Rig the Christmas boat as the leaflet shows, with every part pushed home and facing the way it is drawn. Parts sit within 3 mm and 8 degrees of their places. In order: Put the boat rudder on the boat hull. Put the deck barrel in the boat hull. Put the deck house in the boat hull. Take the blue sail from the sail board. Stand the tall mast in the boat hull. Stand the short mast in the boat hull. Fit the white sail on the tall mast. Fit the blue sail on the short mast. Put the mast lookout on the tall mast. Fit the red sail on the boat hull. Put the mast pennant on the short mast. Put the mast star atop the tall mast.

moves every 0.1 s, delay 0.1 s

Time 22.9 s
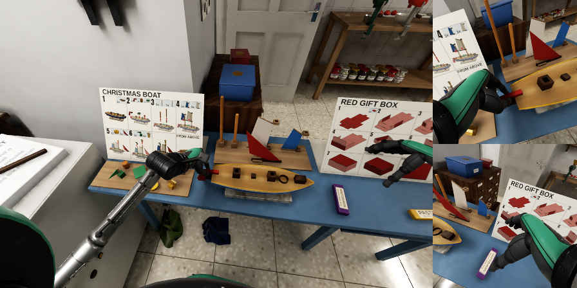C547 R614612329459590512511492599096t515488623i521606624m504606625r487607622l472604602e601589224 L486635342540592500493503400002t515465624i516444625m506455563r490458556l478458551e416605248 E512545

hold
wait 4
L500501500t502488496i502511496r500499500
Lt501495499i501505499
L500502500t500501500i500499500r500501500
Lr500501500
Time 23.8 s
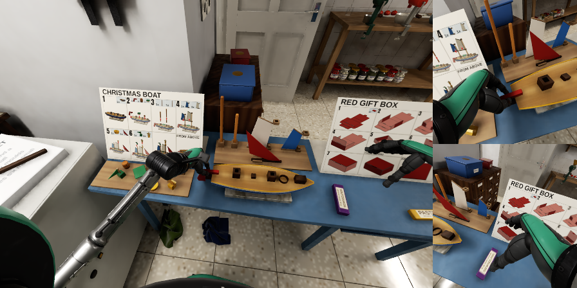C547 R614612329459590512511492599096t515488623i521606624m504606625r487607622l472604602e601589224 L486635342540592500493503400003t515466624i516443626m506455563r490457556l478458551e416605248 E512545

Lt500502500i500498500
L500500500t500502500i500498500
Lt500504500i499496500
L500498500t500511500i499490500m500502504r500500503l501502502
L499490501t500515500i499485500m500501504r500501504l501502505
L496481503500499500500t500515500i500484500m500501507r500501507l500501504
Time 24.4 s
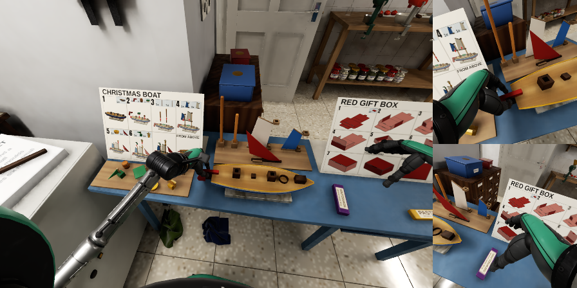C547 R614612329459590512511492599096t515488623i521606624m504606625r487607622l472604602e601589224 L486636342540592500493503400011t515472624i515437626m506455564r490458557l478459551e416605248 E512545

L485481509500496500500t500509500i500489500m500500504l500499504
L472486516500492500500m500500506r500500504l500501504
L461493520500488500500l501501504
L455499520501485500500m500500504r500500502
L452503519501483500500
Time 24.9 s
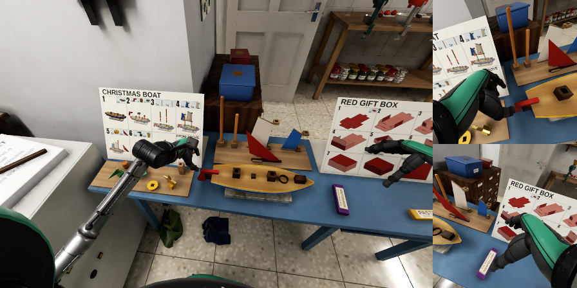C547 R614612329459590512511492599096t515488623i521606624m504606625r487607622l472604602e601589224 L475628348540592504505503400033t515486624i515421626m506456573r490459565l478461558e414604250 E512545

L452505517500482500500
L452507515500482500500
L453508512500482500500
L454509510500482500500
L454509509501482501500
